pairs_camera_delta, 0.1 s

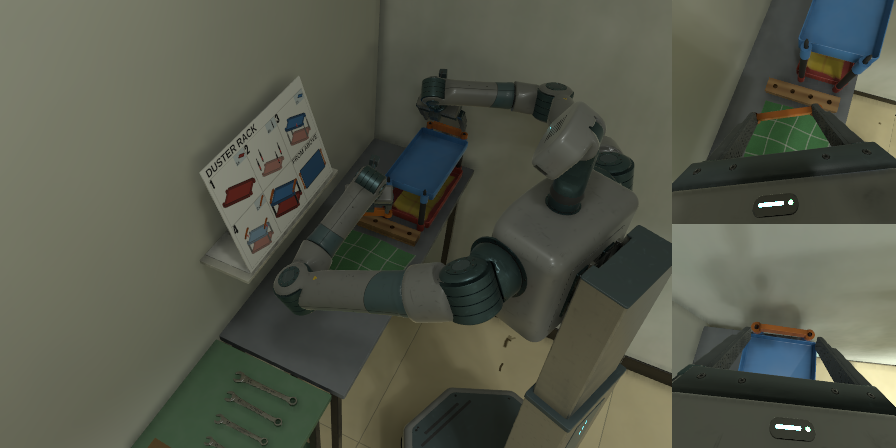R 363 -341 2062, 30 19 94, 87 35 -35, 121. L 94 -47 1844, 3 23 97, 100 3 -4, 103. Base. Camera 1474, -1 -69 -72

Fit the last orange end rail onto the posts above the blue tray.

R: position x=+0 y=+0 z=+0 | L: position x=+56 y=-50 z=+17 rotation rx=+0.5 ry=+8.3 rz=+8.6 grip=-10 | base forward=+0 left=+0 turn_left=+0.0
